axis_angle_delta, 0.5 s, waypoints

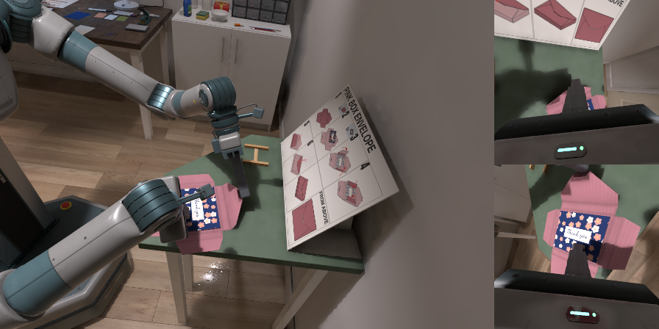R 639 19 22, -8 55 -83, 49 -70 -51, 0. L 773 105 65, 45 -31 -84, 28 -85 46, 0. Base. Camera 839 -350 611, -11 71 -70, 95 27 12

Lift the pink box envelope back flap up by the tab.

right position: 0.0 -0.1 -0.6; rotation: -0.98 0.06 -0.18 0.4
left position: 2.5 1.2 -4.0; rotation: -0.51 0.80 -0.31 0.4; gripper: 0.0
base: 0.0 0.0 0.0
